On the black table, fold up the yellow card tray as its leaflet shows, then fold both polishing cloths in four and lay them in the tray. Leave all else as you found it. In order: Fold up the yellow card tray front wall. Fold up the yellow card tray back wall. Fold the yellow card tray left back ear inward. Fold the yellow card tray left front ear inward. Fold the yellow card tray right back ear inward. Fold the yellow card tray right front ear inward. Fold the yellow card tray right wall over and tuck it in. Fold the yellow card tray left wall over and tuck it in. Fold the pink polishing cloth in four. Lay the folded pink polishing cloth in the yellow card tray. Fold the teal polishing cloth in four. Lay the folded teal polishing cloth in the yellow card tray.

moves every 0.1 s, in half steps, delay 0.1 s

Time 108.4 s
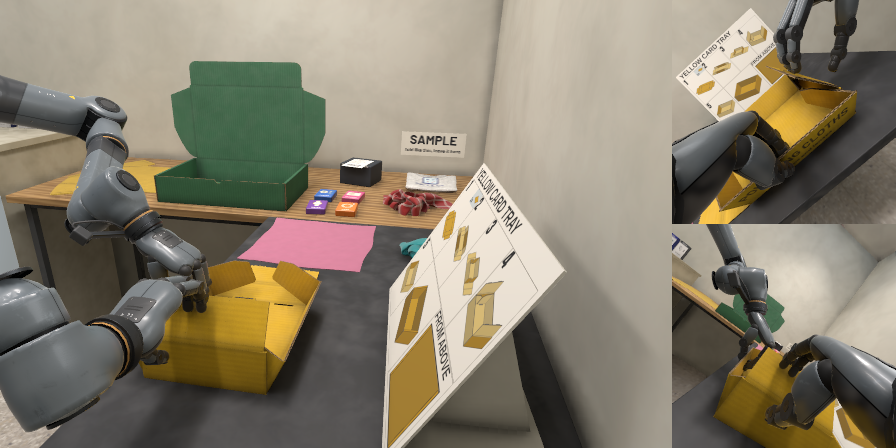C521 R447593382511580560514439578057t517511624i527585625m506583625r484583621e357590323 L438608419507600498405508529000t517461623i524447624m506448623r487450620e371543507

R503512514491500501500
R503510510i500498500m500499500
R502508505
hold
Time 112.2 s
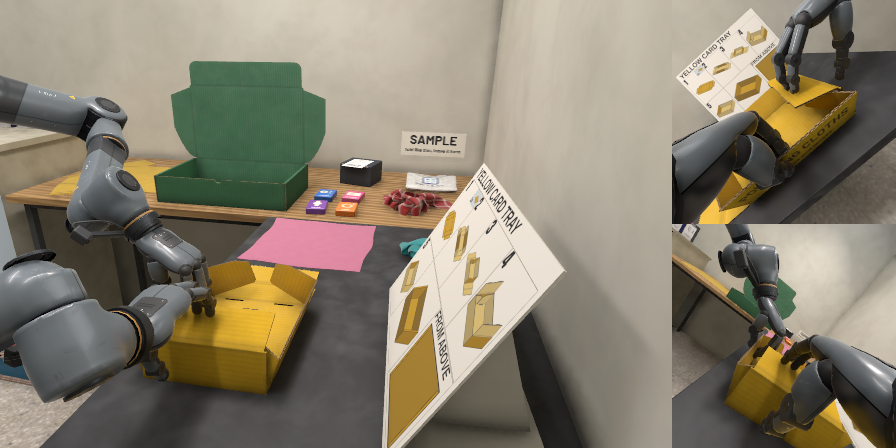C521 R447598383509587549515450585080t517499624i528595625m506597624r483595621e358589322 L438608419507600498405508529000t517461623i524447624m506448623r487450620e371544507

Rm500495501
Rm500494501
hold
Rt500498500i500502500m500496500r500502500
R501504503500500500500t500493499i501507500m500502500r499507500
R503502510502500501500m500504500
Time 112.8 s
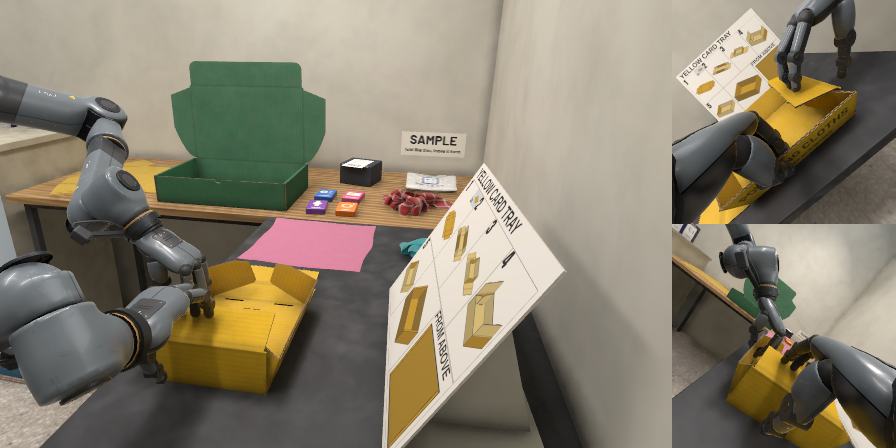C521 R447598383509586549515450585084t517497624i528598625m506596624r483597621e358589322 L438608419507600498405508529000t517461623i524447624m506448623r487450620e371544507

R504504517506500500500t500495500m500505501
R505506521507500498500m500505501 Lm500504498r500502499
R505508521507500498500
R505510521m500502500
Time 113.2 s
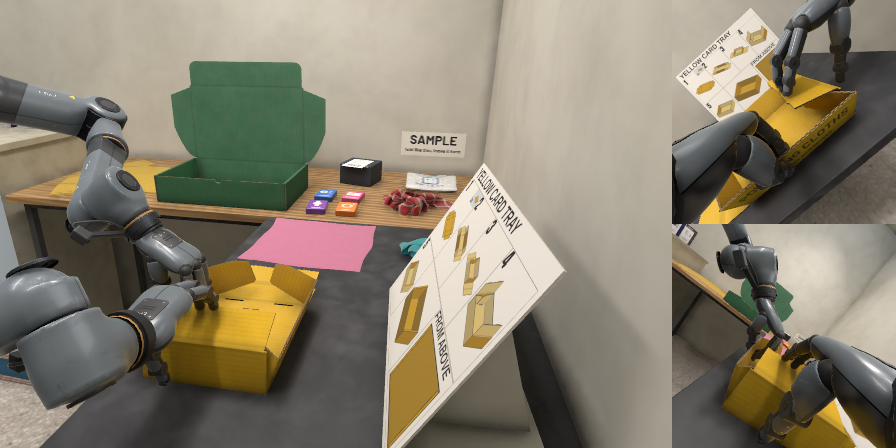C521 R448599387510584554515445582094t516491623i529602625m506602625r483601621e358590324 L438608419507600498405508529000t517461623i524447624m506448623r487450620e371543507

R506512519504500500500
R504514517
R501516513502500501500
R501516509m500499500
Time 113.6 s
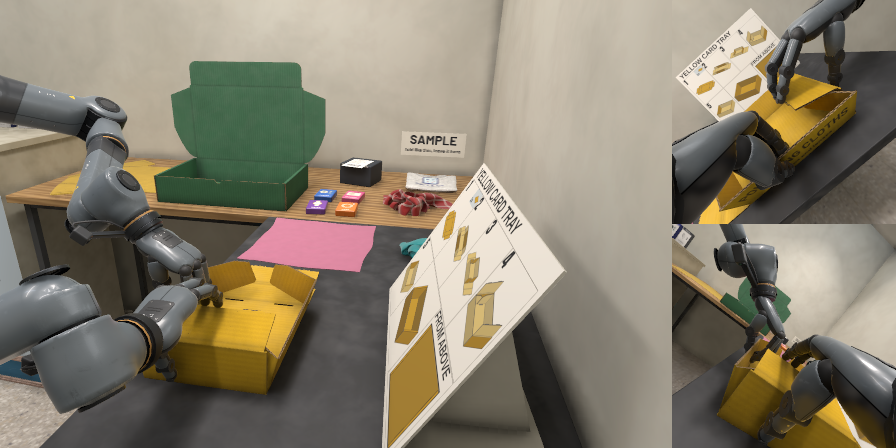C521 R448600390510582557514442580096t516492623i529604624m506603625r482602621e358590326 L438608419507600498405508529000t517461623i524447624m506448623r487450620e371543507

R502514501i500496501
R502512494m500499500
R500510489i499494502
R499508485
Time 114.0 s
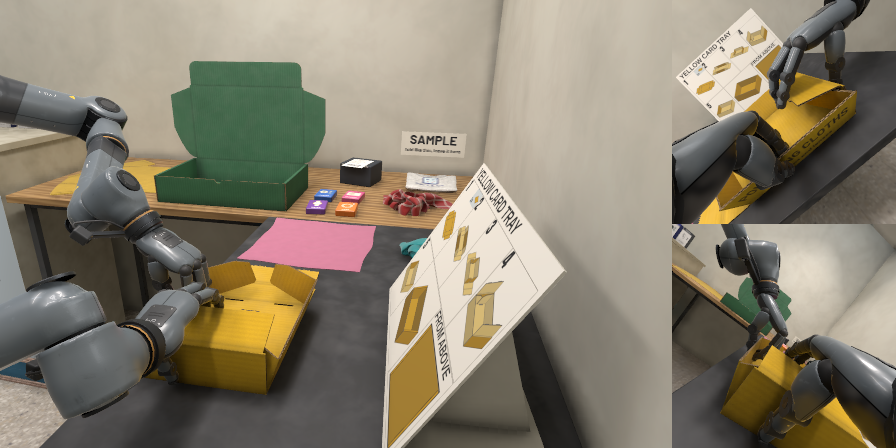C521 R448602390510582557514442580096t516492623i529606623m506603625r482602621e358590326 L438608419507600498405508529000t517461623i524447624m506448623r487450620e371543507

R499506485i499492503
R500506483i499491503
R500506487i499490503
Ri499489503
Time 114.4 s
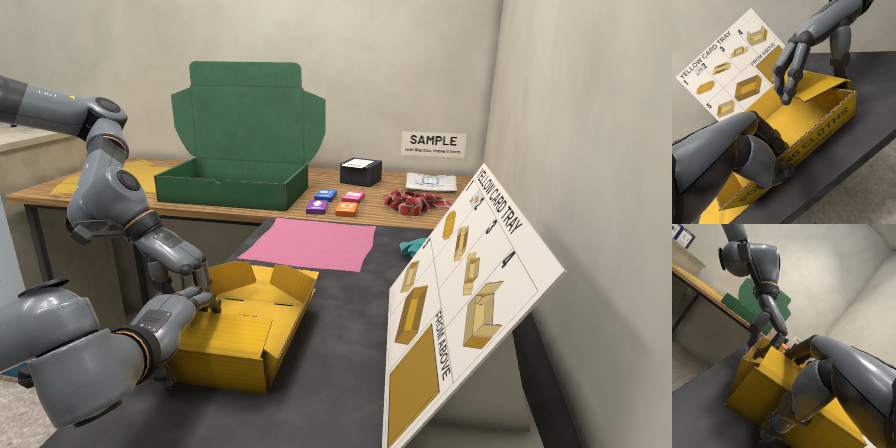C521 R448602387510582557514442580096t516491623i529605624m506602625r482602621e357590325 L438608419507600498405508529000t517461623i524447624m506448623r487450620e371543507

Ri499489503 Lt502478491i499518491
hold
Ri499490503
L499508502
Ri499489503 L499504502500498504500
Ri499489503 L502504501502496507500
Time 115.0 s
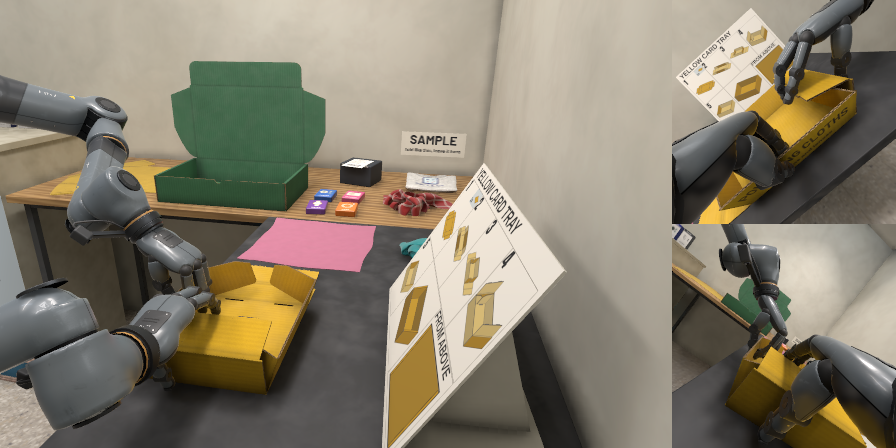C521 R448602387510581557514442580094t516492623i529603625m506602625r482602621e357590325 L438608419507600498404507529000t517461623i524447624m506448623r487450620e371543507

Ri499489502 L504502500502496507500
L506502500502496507500
Ri499494501 L508502501502496507500
L509502499502494505500
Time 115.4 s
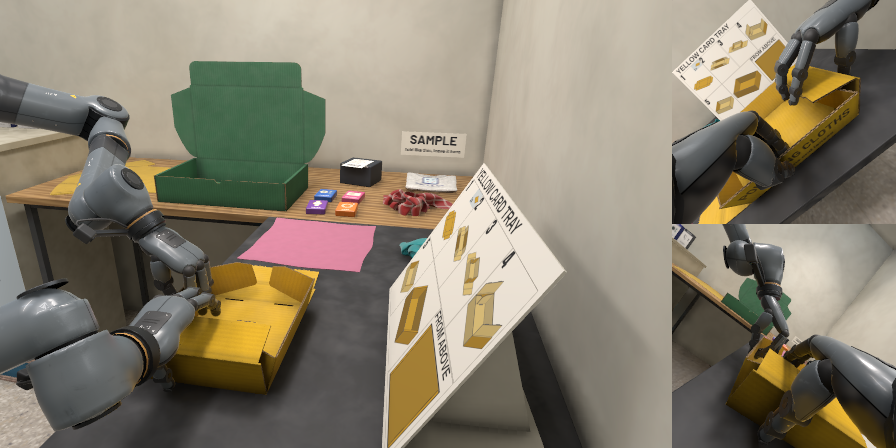C521 R448602387510582557514442580091t516492623i528596626m506602625r482602621e357590325 L439608419503600499403503526000t517462623i524448624m506448623r487450620e374543505

Ri500498500 L509502499500494504500
Ri500498500 L506502500
Ri500499500
Ri500501500
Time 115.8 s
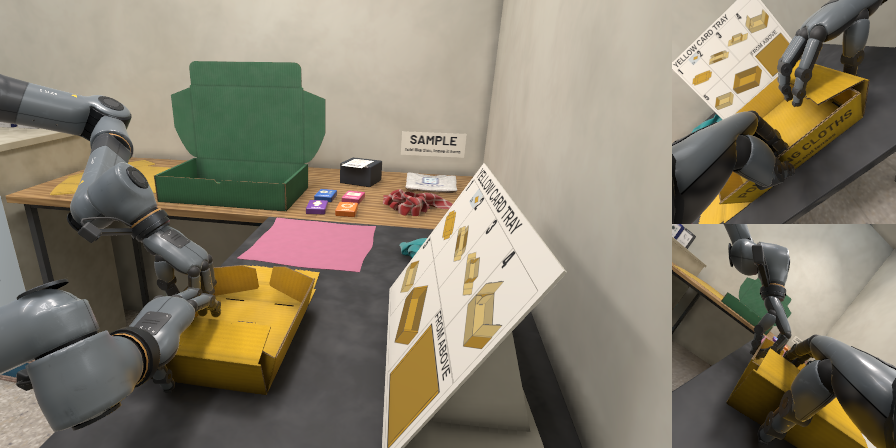C521 R448603387510582557515442580092t516492623i528598625m506602625r482602621e357590325 L440608419500600499403500523000t517462623i524448623m506448623r487449621e375543505

hold
R501502498i500501500
R501492498504500500500 L504504501
R498478499509500499500 L504508501
R500470496516500497500i500500501
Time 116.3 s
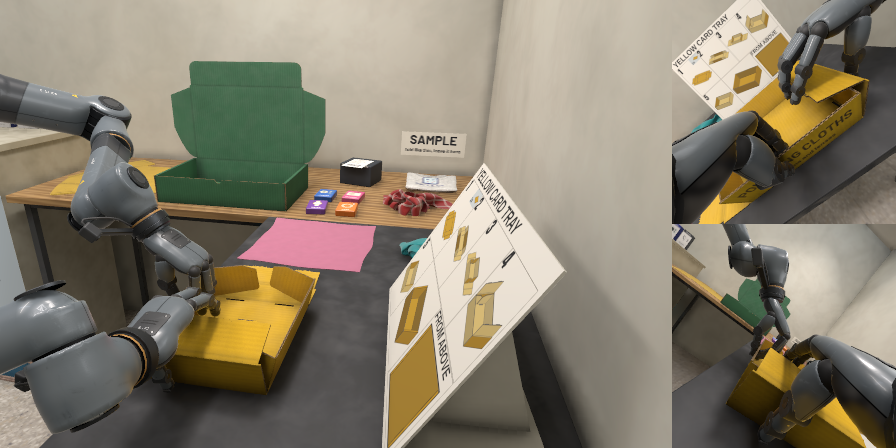C521 R448600387511580559514440579093t516492623i528600625m506602625r482602621e356590325 L440608419500600499403500523000t517462623i524448623m506448623r487449620e375543504

R501468492520500497500 L502508501t503476490i499516492m500503499
R500470489523500496500
R500470489526500495500i500501499
R501478492520500497500
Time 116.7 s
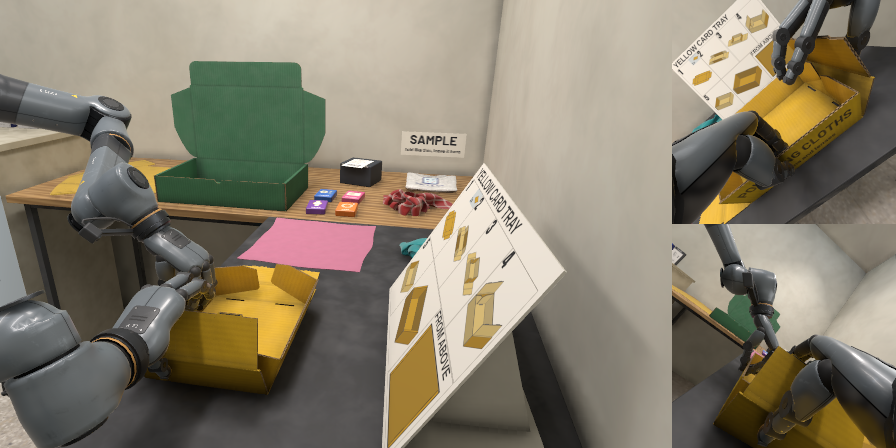C521 R447594385513571570512429570093t516490623i528599626m506602625r482602621e355591326 L440608418500600499403500523000t517462623i524448623m506448623r487449620e375543504

Rt501502501
hold
Rt501503501
hold
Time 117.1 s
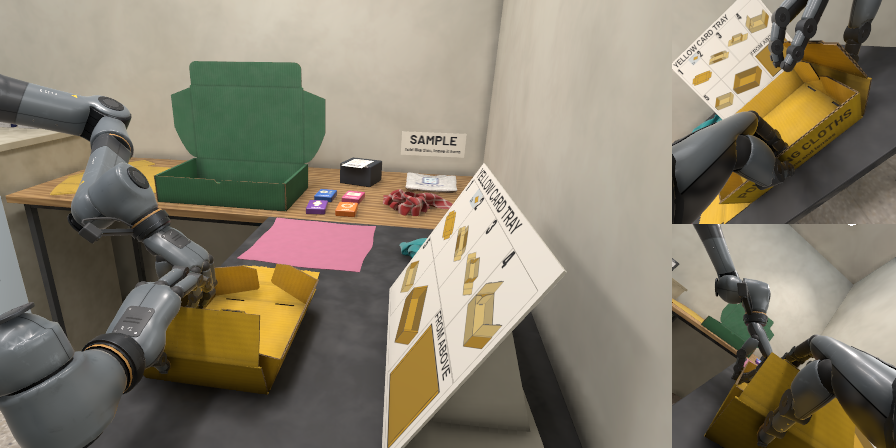C521 R447592384514566574512425565093t517491623i528597626m506602625r482602621e355591327 L440608418500600499403500523000t517462623i524448623m506448623r487449620e375543504

hold
Rt500503501
R503502503
hold
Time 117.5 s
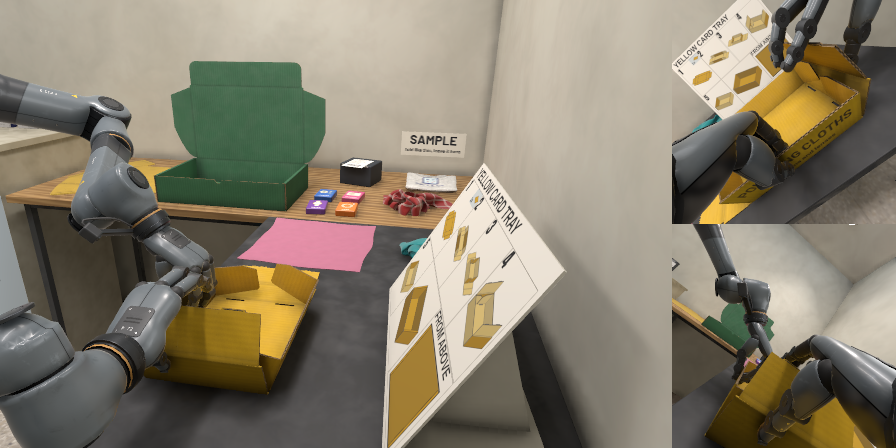C521 R447592385513566574512425565091t517492623i528597626m506602625r482602621e355591327 L440608418500600499403500523000t517462623i524448623m506448623r487449620e375543504

hold
R502502501
R503502499503500499500t500499500i500502499m500497500r500496500
R500500496510500497500i500496499m500492500r501490500
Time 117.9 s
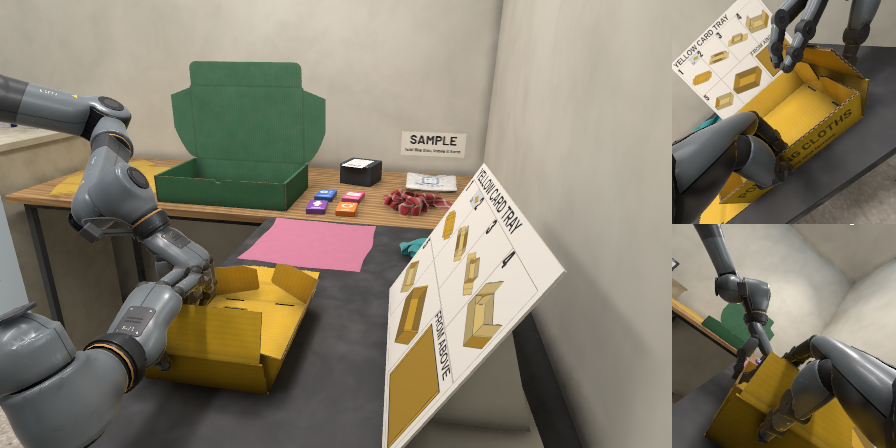C521 R447592385514565574511424564090t517492623i528597626m506602625r483601621e355591327 L440608419500600499403500523000t517462623i524448623m506448623r487449620e375543504

R499498491516500497500t500499500i499494499m500489500r501488500e493502497
R501500492515500499500m500489500r501488500e495500490
R502504494509500499500i499494499m500489500r500495500e498498489
R501506496504500500500i499493499m500495499r500495500
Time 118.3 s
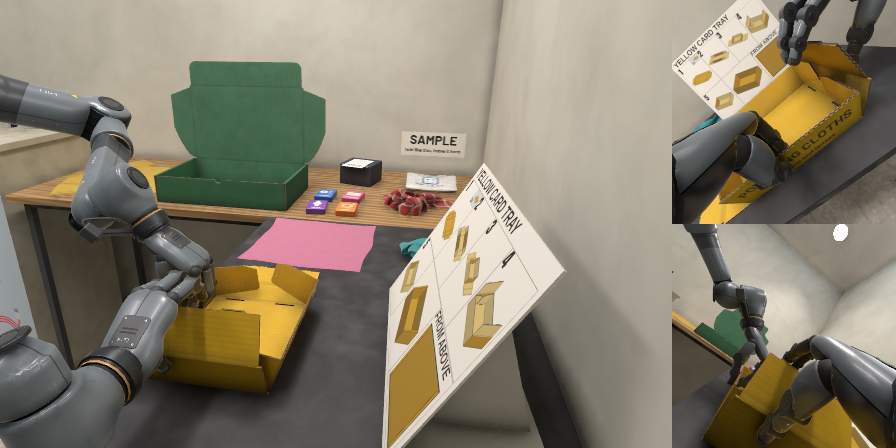C521 R447592383515558580510419557081t517491623i527589625m506588625r484587621e354591326 L440608418500600500403500523000t517462623i524448623m506448623r487449620e375543504

R501508496i500498499m500496499
R501508498497500501500t500503501i500501500m500499500r500497500
R502506501496500500500t500509502i500499500m500498500r500496500
R501508503493500502500t500509502i500497500
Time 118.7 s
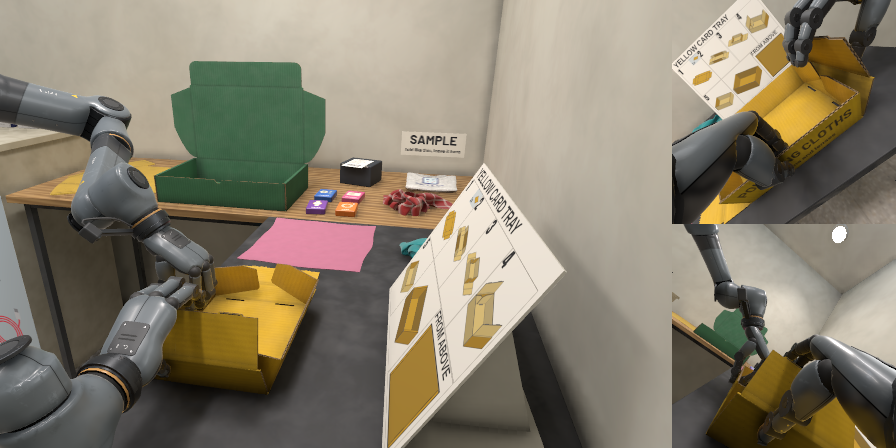C521 R447593383514559580510419558076t517493624i527587625m506584624r484583621e354591325 L440608418500600499403500523000t517462623i524448623m506448623r487449620e375543504

R503510503490500503500
R504510506484500503500t500506501i500498500m500498500r500498500
R503508510478500502500i500498500r500498500
R502510511473500505500
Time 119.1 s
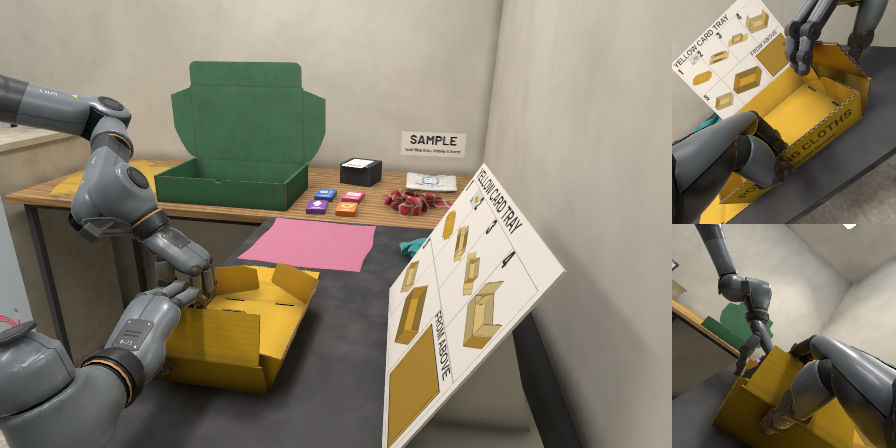C521 R447595384513568572512427567066t517499625i527583625m506582624r484580621e355591323 L440608418500600500403500523000t517462623i524448623m506448623r487449620e375543504

R503510514470500506500t500503500i500498500m500499500r500498500 Lt504476490i499515493
R505510515468500505500m500499500
R506508513468500505500t500503500
R504510512467500507500t500504500i500498500m500498500r500499500
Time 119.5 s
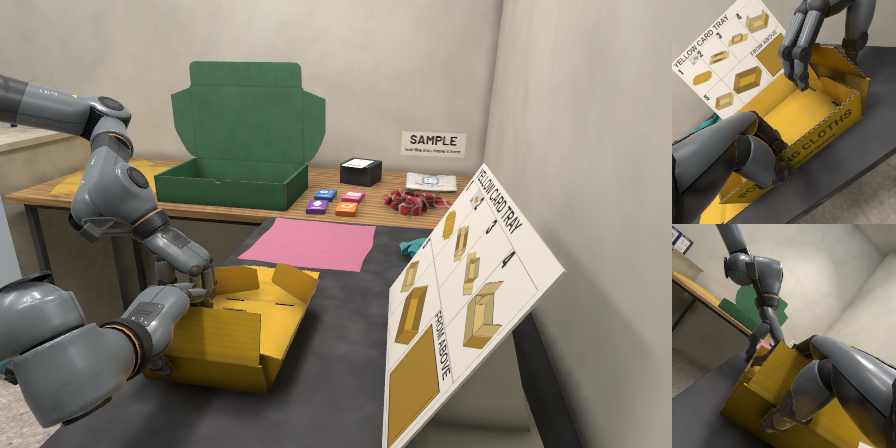C521 R448598386510583555515444582063t517501625i527581625m506581624r485578621e358588320 L440608419500600499403500523000t517462623i524448624m506448623r487449620e375543504

R503510510471500504500t500505500i500497500m500498500r500499500
R502506505484500503500t500506500i500497500m500497500r500498500
R503502503496500500500t500507500i500496500m500497500r500498500
Rt500508500i500496500m500497500r500497500
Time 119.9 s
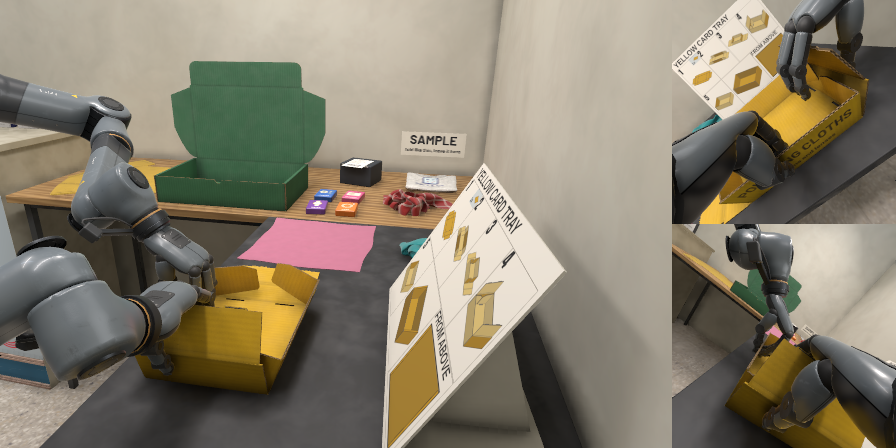C521 R448599387508590543516456589056t517505625i526578625m506578624r485577621e361587318 L440608419500600499403500523000t517462623i524448624m506448623r487449620e375543504

Rt501510500i500495500m500496500r500497500
Rt501511499i500495499m500496499r500497500
R502502501500500500500t501513499i500495499m500496499r500497500 L502500501
Rt501515498i500494499m500495499r500496500
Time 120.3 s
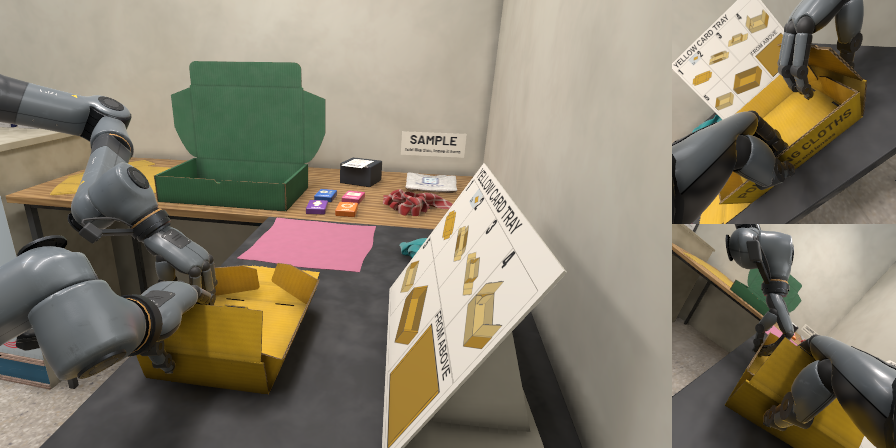C521 R448599386508590543516457589048t517508624i526573624m506573624r485573621e362587318 L440608419500600500403500523000t517462623i524448624m506448623r487449621e375543504

Rt501517498i500493499m500494499r500495500
Rt501519498i499492499m500493500r501494500
Rt502520497i499492499m500492500r501493500
Rt502518497i499492499m500493500r501493500 L499502497
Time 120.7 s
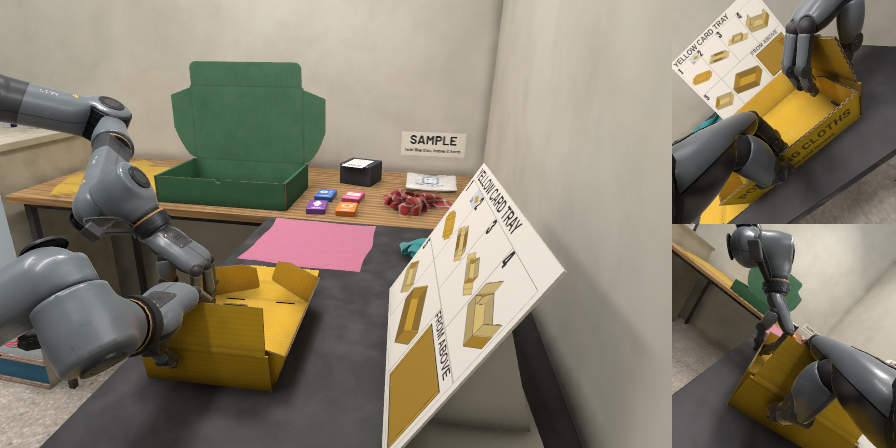C521 R448599386508590542516457589030t516518623i525563623m506565623r486566621e362587318 L440608419500600500403500523000t517462623i524448624m506448623r487449621e375543505

Rt501513498i500495500m500494500r501493500
Rt501507499i500498501r501494500
Rt500503500i500502502
Rt500500501i500503501m500501501
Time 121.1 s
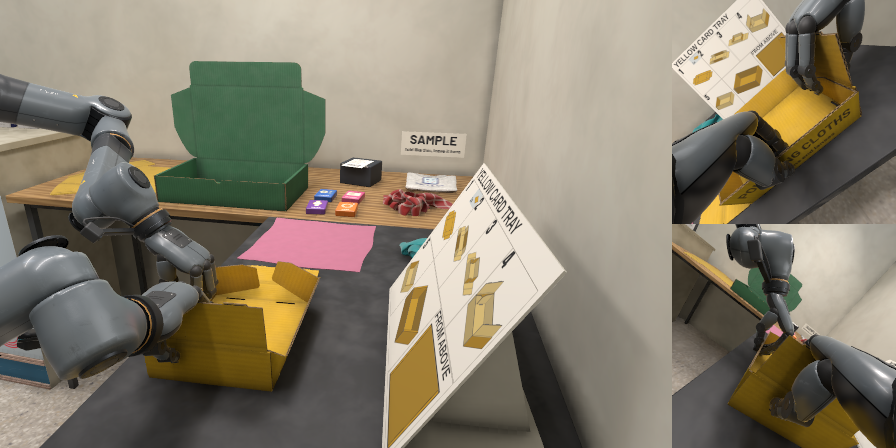C521 R448599386508590542516457589021t516521623i525560624m506559623r486558621e362586318 L440608419500600500403500523000t517462623i524448624m506448623r487449621e375543504

R499500502t500499500 L501502496499500502500
Rt500499500i500502500 L503502497500498504500
Rt500499500 L505502498500498504500
Rt501500500m500501500 L506504496500498504500
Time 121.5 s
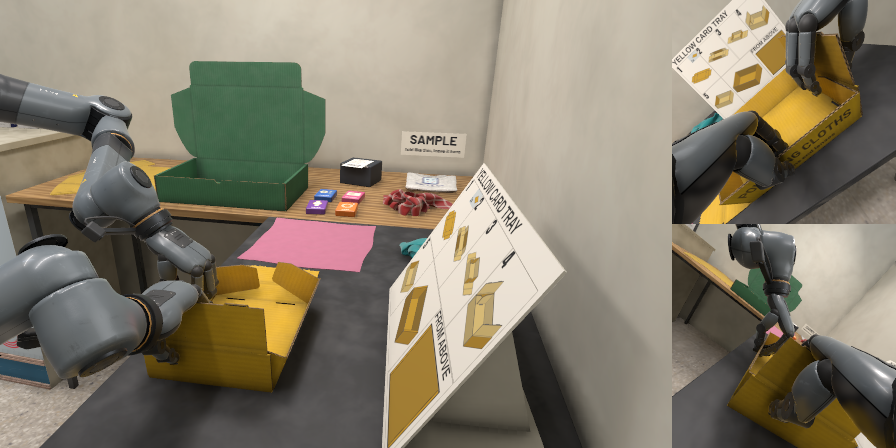C521 R448599387508590542516457589027t515518623i525563624m506560624r486557621e362586318 L441608419498600500402498522000t517462623i524448624m506448623r487449621e376542504

L506504496500498506500
Ri500501500 L505506498
Rt501501500
hold
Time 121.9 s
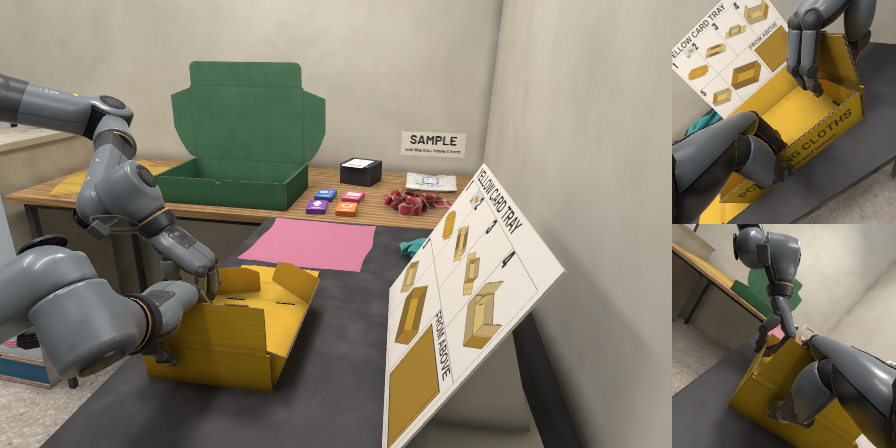C521 R448599387508590543516457589029t516516623i525563624m506561624r486557621e362586318 L441608419495600500402495521000t517462623i524448624m506448623r487449621e377542503

hold
R501496498m500501500
R500490496t501499500i501506501m500507501r499508501
R501480492t501496500i501515501m500516501r498519501
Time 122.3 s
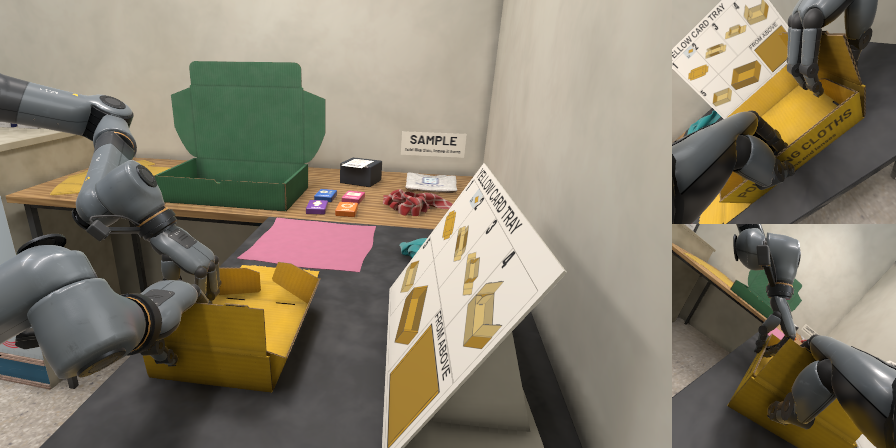C521 R448598386508590543516457589033t516515624i525565624m506563624r486559621e361586318 L442608419495600500402495521000t517462623i524448624m506448623r487449621e377542503

R500472487t501495500i502518500r498522500
R500466483t501496500i501514500m500515500
R499462480t500497500r499510499
R499458480m500506499
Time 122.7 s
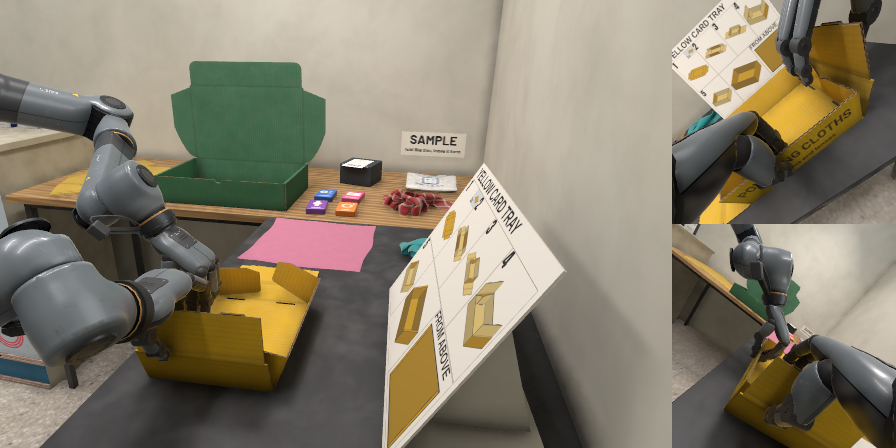C521 R447591383508590543516457589057t517509624i527584625m506582625r484582621e362585316 L442608419495600500402495521000t517462623i524448624m506448623r487449621e377542503

R498460478502500501500
R502464473509498499500t500501500
R506472466518496498500
R505484453524496498500
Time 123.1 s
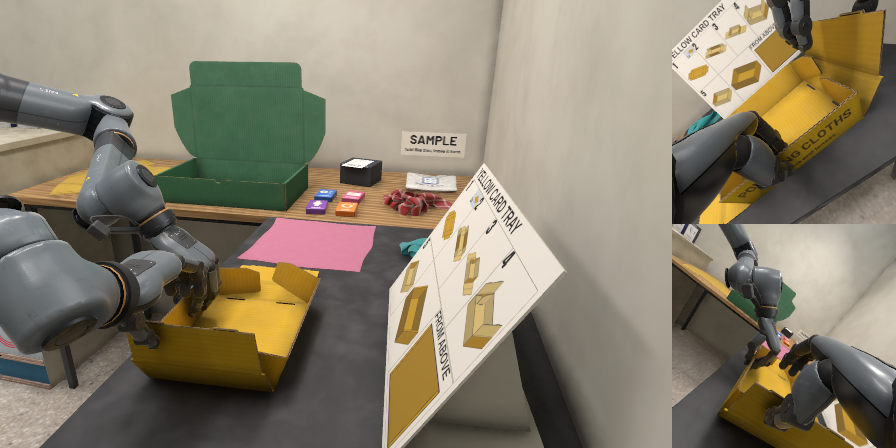C521 R447583377509587548514451586059t517509624i527584625m506584624r484584621e363584314 L442608419495600500402496521000t517462623i524448624m506448623r487449621e377542503

R500496442527498497500
R497506435529500498500
R497516433527500497500
R499528440525500497500
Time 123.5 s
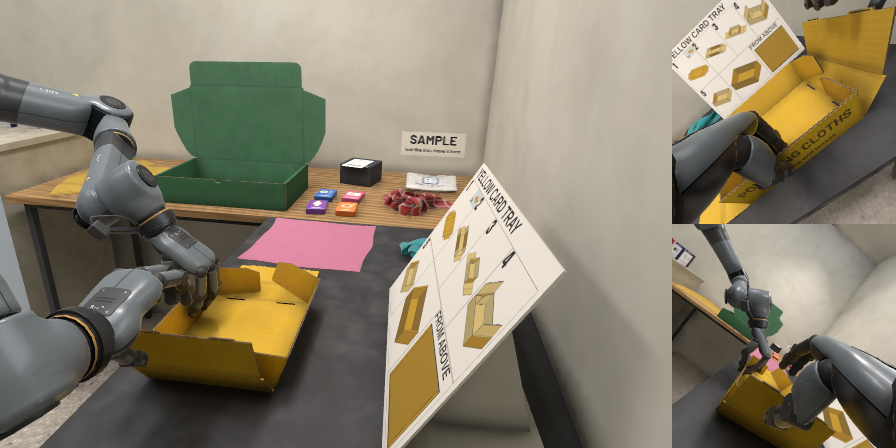C521 R447583365510576565512434575058t517509624i527584625m506584624r484584621e357586313 L442608419495600500402496521000t517462623i524448624m506448623r487449621e377542503

R501536447520500497500
R499544457513500499500 L501506498
R497546467509500499500
R498532482506500500500
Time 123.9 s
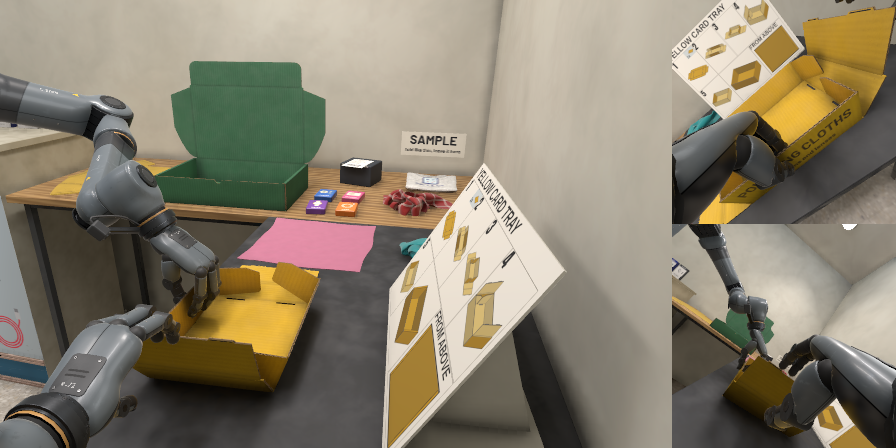C521 R446591355512567573510426566058t517509624i527584625m506584624r484584621e355587313 L442608419495600500402496521000t517462623i524448624m506448623r487449621e377542503

Lt505476490m500504498r500504498
hold
hold
hold
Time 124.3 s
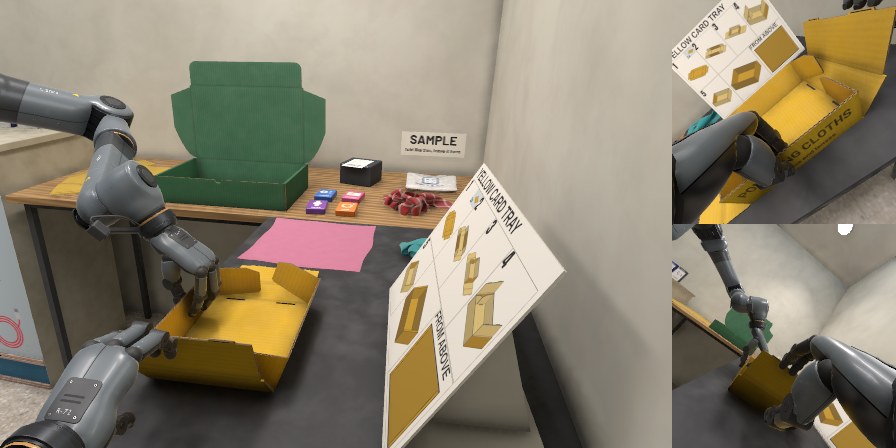C521 R446593355512566574510425565058t517509624i527584625m506584624r484584621e355587314 L442608419495600500402496521000t517462623i524448624m506448623r487449620e377542503

R501500498
R501500496
hold
hold
hold
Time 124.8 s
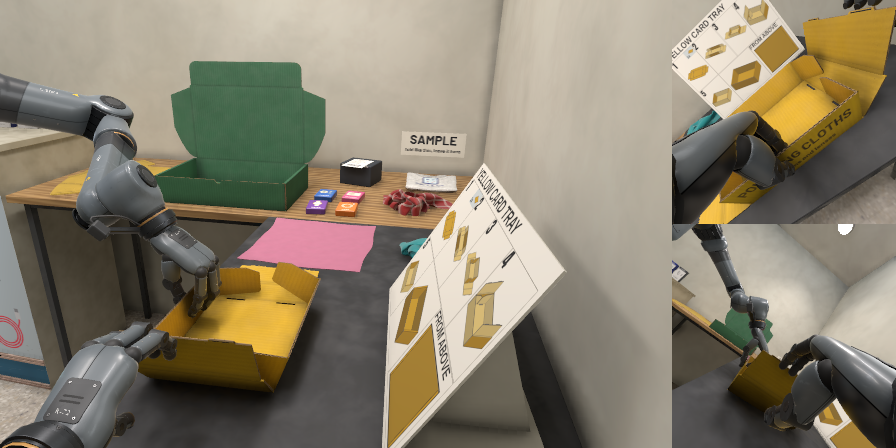C521 R446593354512566574510425565058t517509624i527584625m506584624r484584621e355587313 L442608419495600500402496521000t517462623i524448624m506448623r487449620e377542503

R505510510
R507518520500498500500
R508516524
R507510526498498499500
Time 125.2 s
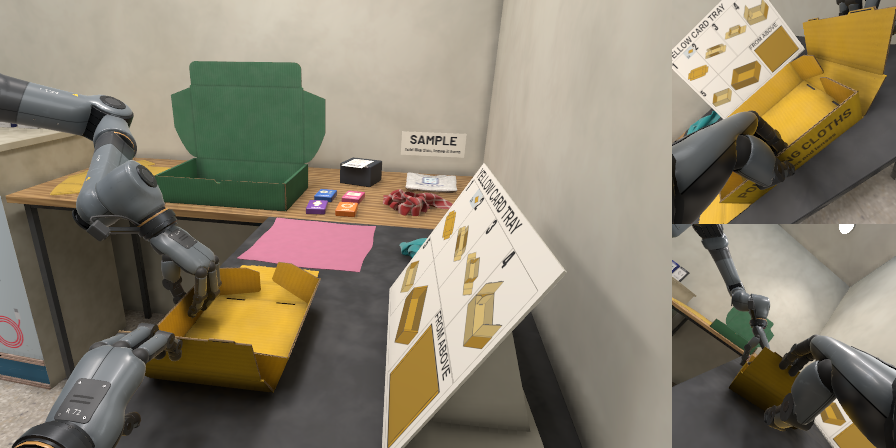C521 R447595358511566574510425566058t517509624i527584625m506584624r484584621e356587315 L442608419495600500402496521000t517462623i524448624m506448623r487450620e377542503

R507500528496500500500
R507492528
R507486528496500500500
R506482530496500500500
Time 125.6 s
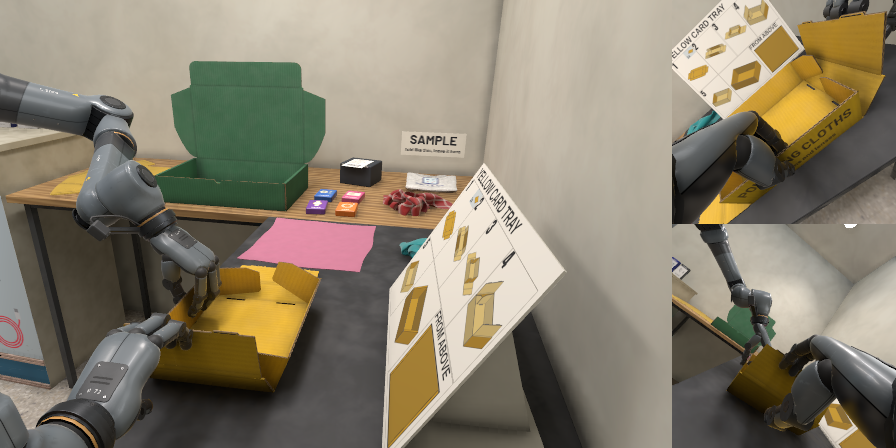C521 R448594364511568572510427568058t517509624i527584625m506584624r484584621e357587316 L442608419495600500402496521000t517462623i524448624m506448623r487450620e377542503

R506486530495500502500
R504490529496500500500
R506494530494500500500
R506494530496500500500
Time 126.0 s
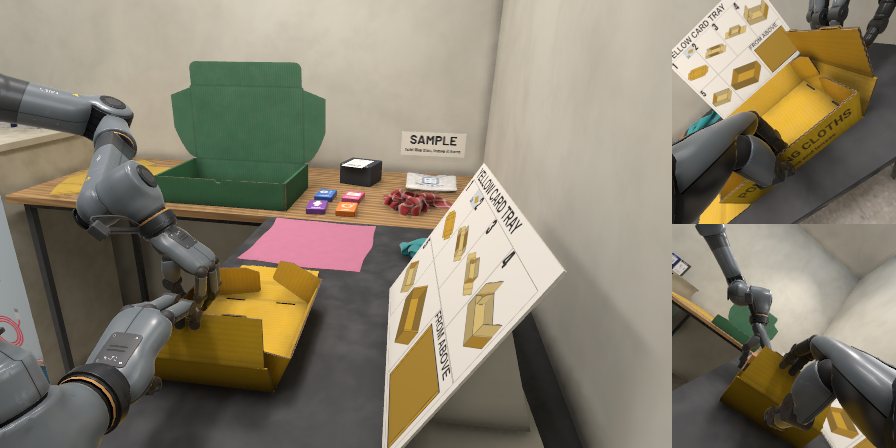C521 R449591370510571569510430570058t517509624i527584625m506584624r484584621e358587318 L442608419495600500402496521000t517462623i524448624m506448623r487450620e377542503

R506496530496500500500i500500499
R504496529496500500500
R505498527496500500500
R505500526496500500500
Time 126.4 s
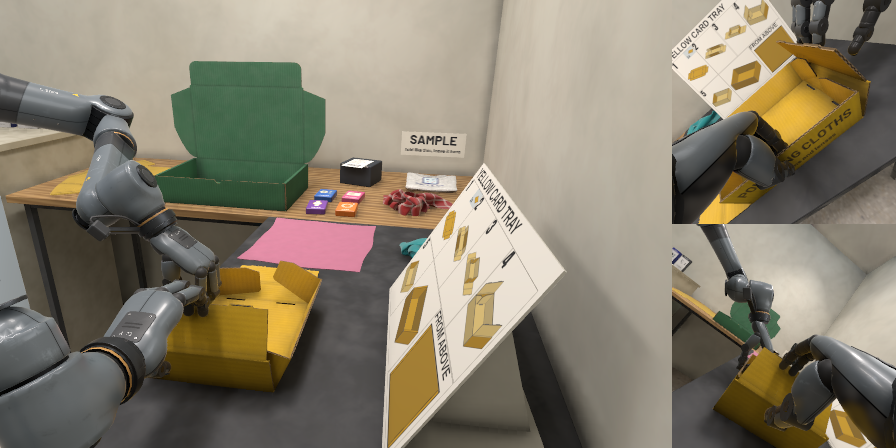C521 R450591376510574567511432573058t517509624i527583624m506584624r484584621e360587319 L442608419495600500402496521000t517462623i524448624m506448623r487450620e377542503

R506502524493500502500
R504504523491500501500
R503508520491500501500i500501501
R502508518493500502500
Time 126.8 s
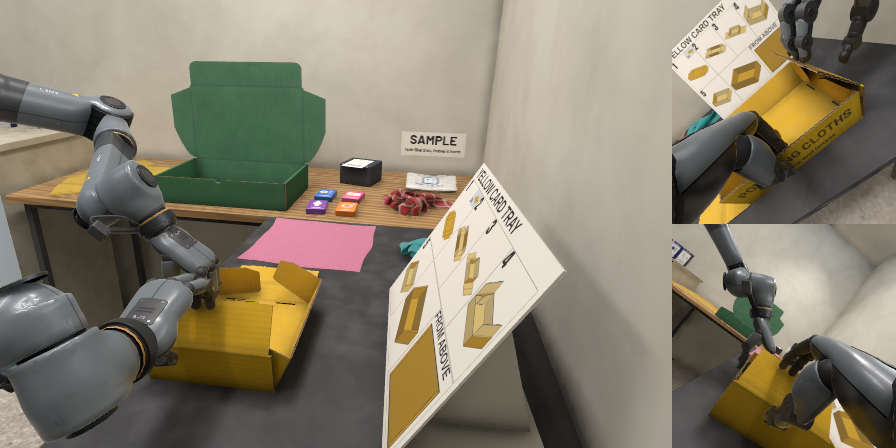C521 R451591381509577563511437577058t517509624i527584624m506584624r484584621e362587320 L442608419496600500402496521000t517462623i524448624m506448623r487450620e377542503

R503506510
hold
hold
hold
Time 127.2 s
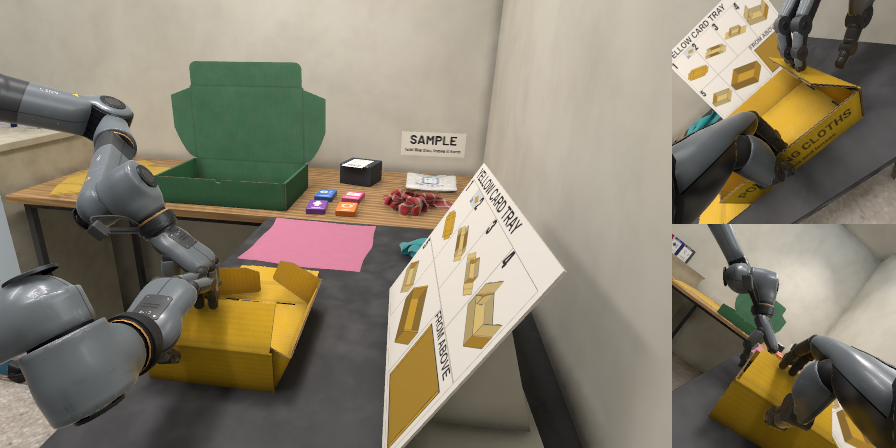C521 R451592382509578562511438577059t517509624i527584625m506584624r484584621e362587320 L442608419496600500402496521000t517462623i524448624m506448623r487450620e377542503

R502504505496500500500
R503508510491500501500i500499499
R504510512489500502500
R502510511489500502500
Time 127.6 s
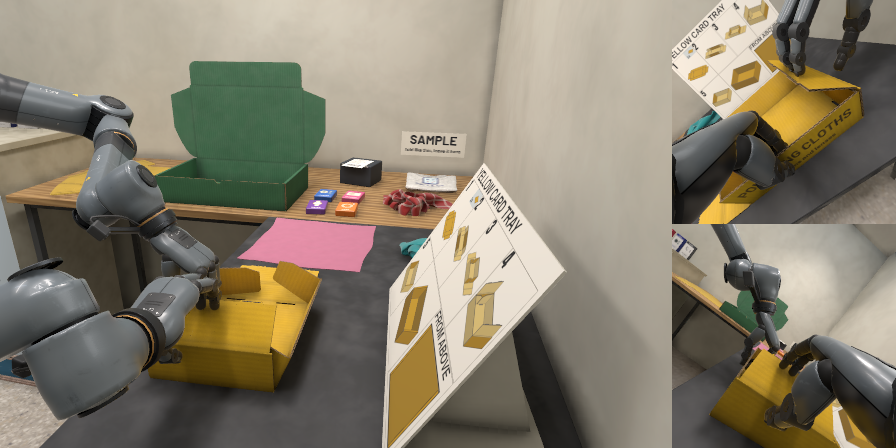C521 R451593383508581559512441580058t517509624i527584624m506585624r484584621e363587320 L442608419496600500402496521000t517462623i524448624m506448623r487450620e377542503

R502512511489500500500
R503512510489500500500i500501501
R503514510490500503500m500499501
R502514507490500503500
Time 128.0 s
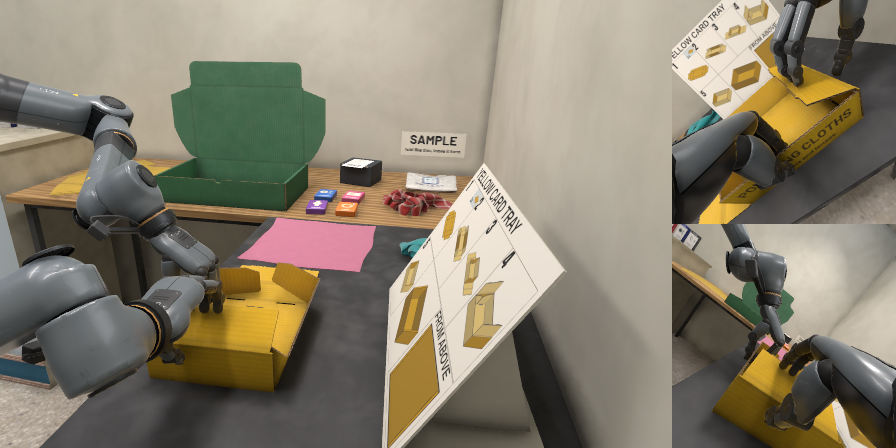C521 R451595385508585552512448584059t517509624i527584625m506584624r484584621e364586320 L442608419496600500402496521000t517462623i524448624m506448623r487449620e377542503

R502514505493500502500
R501514503494500500500
R501514503496500500500
R501514503
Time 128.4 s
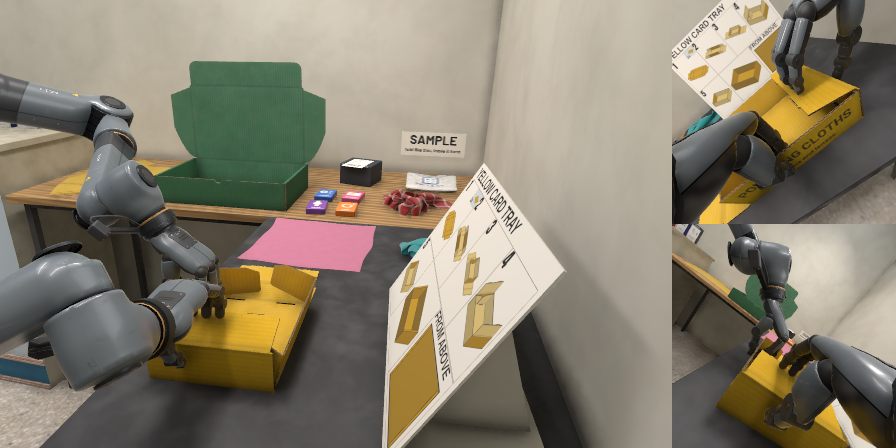C521 R451598386508587548513451587059t517509624i527584625m506585625r484584621e365586320 L442608419496600500402496521000t517462623i524448624m506448623r487450620e377542503

R502510501497500501500
hold
hold
R502506501495500502500t500504500i500496500m500496500r500496500
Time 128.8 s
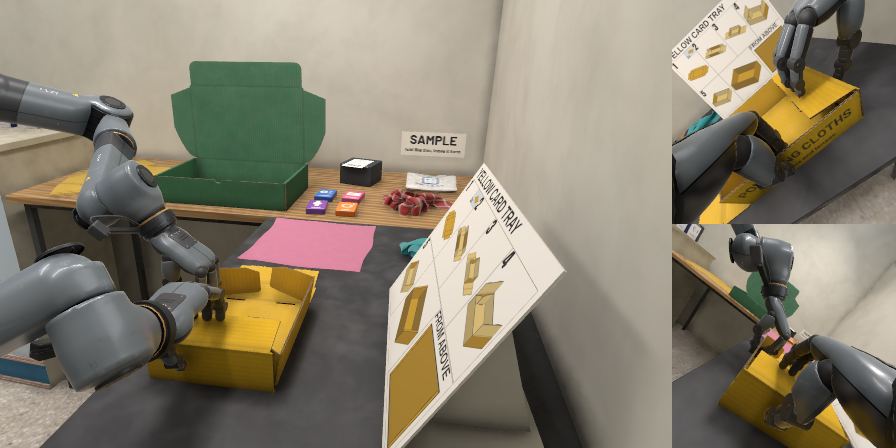C521 R452598386508588547513452587059t517509624i527584625m506585625r484584621e365586320 L442608419496600500402496521000t517462623i524448624m506448623r487450620e377542503

R501508503492500504500
R501508503490500503500i500500499m500498500
R502508501489500502500t500511499i500496499m500495499
R502508501489500502500t501518498i499491499m500493499
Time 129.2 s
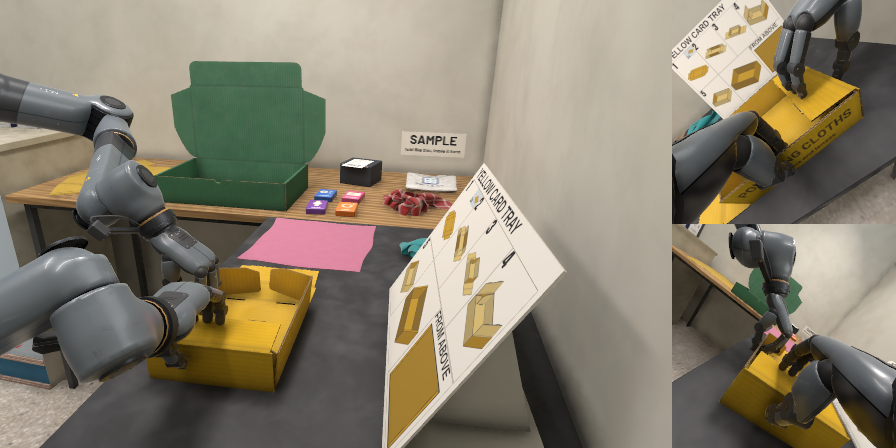C521 R452599386506591542514457589051t517515623i527581624m506584625r484581621e366585320 L442608419496600500402496521000t517462623i524448624m506448623r487449620e377542503

R501508503490498503500t501517497i499491499m500492499
R502508501491500501500t500493500i500501500m500497500
R501508503491500501500t500490501i500503501
R501508503490500503500t500489501i500504501 L501506498499500502500
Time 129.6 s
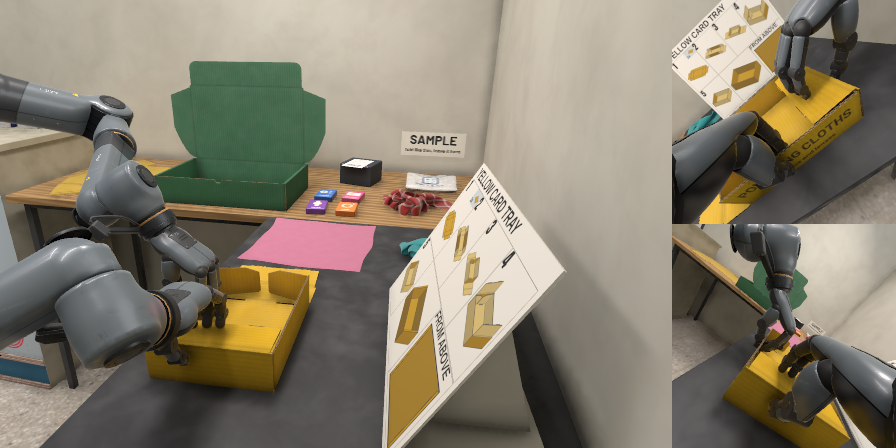C521 R452600386506593536514463592048t517515623i526579624m506581624r484581621e367584319 L442608419496600500402496521000t517462623i524448624m506448623r487449620e377542503

R501510503490500503500t500496500m500499501
R501510503493500502500t500501500
R502508501493500502500i500499500
hold
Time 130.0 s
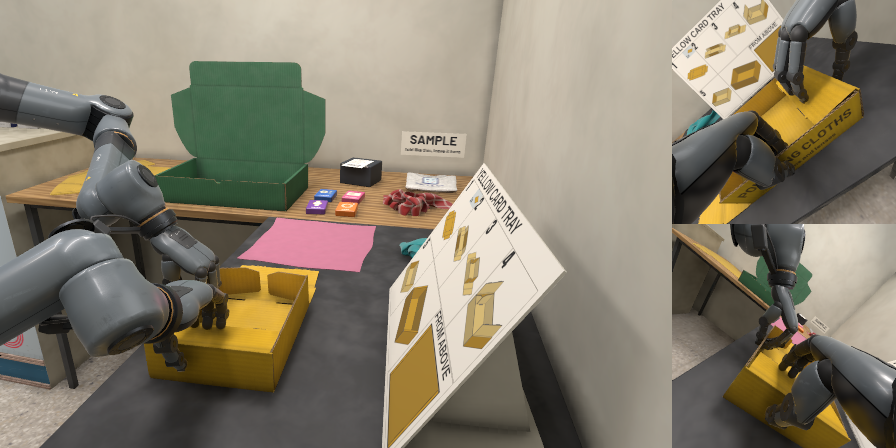C521 R452600387506595532514468594052t517512624i527581625m506580624r484581621e369583319 L442608419495600500402495521000t517462623i524448624m506448623r487449620e377542503

Rm500500502
Rm500501502
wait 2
R501510498504500501500
R501508496508500501500m500501501 Lt503476489i499514493r500503499
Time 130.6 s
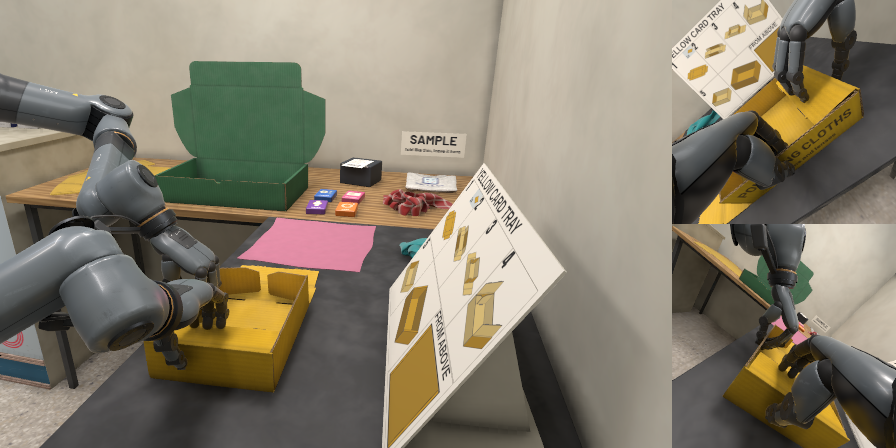C521 R452600387506595532514468594051t517513624i527580625m506580625r484581621e368584319 L442608419495600500402495521000t517462623i524448624m506448623r487450620e377542503

R501504496513500500500m500501501
R501502496513500500500
R501500496513500499500
R500498496513500499500
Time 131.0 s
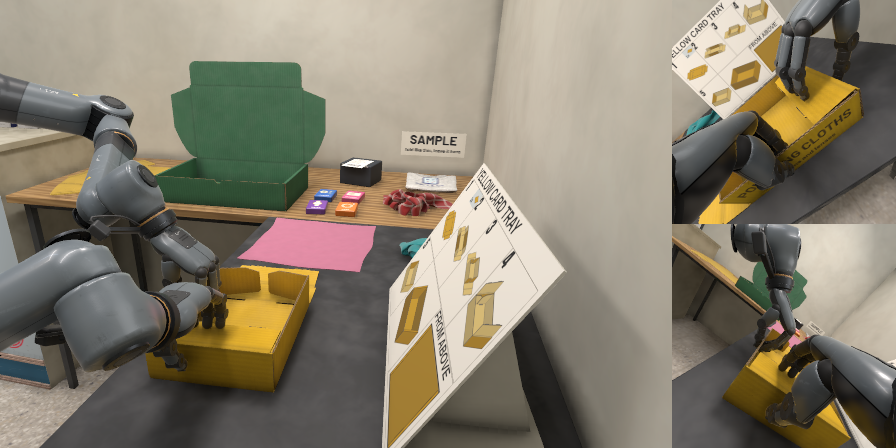C521 R452600386506591540513459590051t517513624i527580625m506581626r484581621e366585319 L442608418495600500402495521000t517462623i524448624m506448623r487449621e377542503

R500498496513500499500
R501498496511500500500m500499499
R501498496511500500500
R501500496509500499500
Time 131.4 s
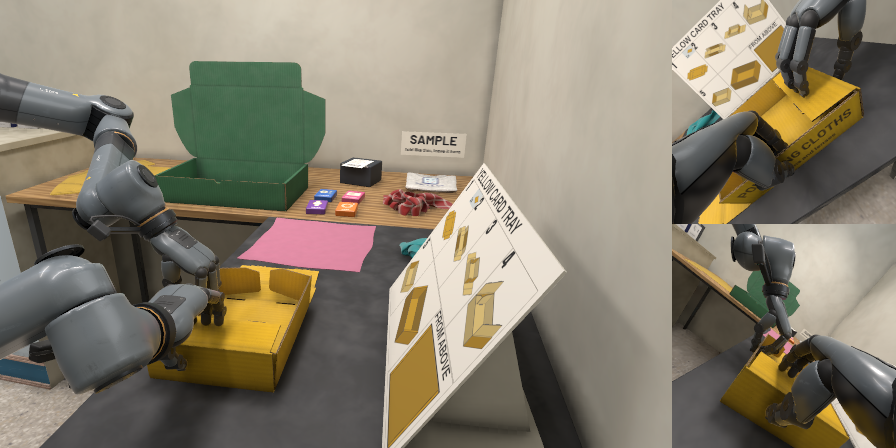C521 R451599386507587548513451586052t517513624i527580625m506582625r484581621e364586320 L442608418495600500402495521000t517462623i524448624m506448623r487449621e377542503

Rm500498500
R501502498502500501500m500498500
hold
hold
